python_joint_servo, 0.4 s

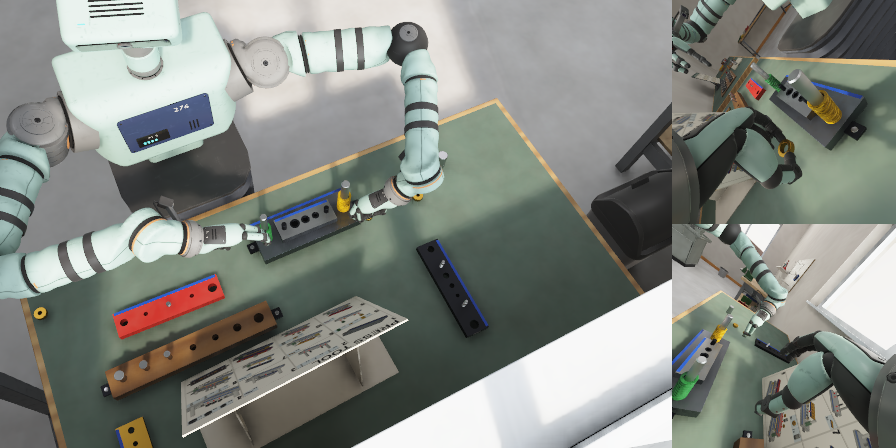R joints 89 55 -63 120 96 -44 35, 413 47 226, 0 37 -93, 35 87 34, 69, tips 12 -2 104, 20 80 106, 6 81 105. L joints 57 92 -58 104 154 -82 -61, 405 333 86, 1 1 -100, 16 99 1, 9, tips 15 -24 90, 15 -54 91, 5 -38 54. Torso joints 237. Base. Camera 882 -33 1229, -39 23 -89, 44 90 4
right.servo_j([1.549, 0.952, -1.103, 2.088, 1.681, -0.777, 0.603])
right.gripper.move(0.069)
right.move_thumb(0.012, -0.002, 0.104)
right.move_index(0.020, 0.080, 0.106)
right.move_middle(0.006, 0.081, 0.105)
left.servo_j([0.987, 1.605, -1.006, 1.814, 2.692, -1.430, -1.059])
left.gripper.move(0.009)
left.move_thumb(0.015, -0.024, 0.090)
left.move_index(0.015, -0.054, 0.091)
left.move_middle(0.005, -0.038, 0.054)
torso.move(0.237)
base.move(0.000, 0.000, 0.000)

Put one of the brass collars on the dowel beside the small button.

right.servo_j([1.552, 0.951, -1.103, 2.086, 1.681, -0.778, 0.606])
right.gripper.move(0.070)
right.move_index(0.020, 0.081, 0.106)
left.servo_j([1.028, 1.536, -0.998, 2.062, 2.702, -1.623, -1.094])
left.gripper.move(0.006)
left.move_thumb(0.014, -0.025, 0.089)
left.move_index(0.016, -0.050, 0.090)
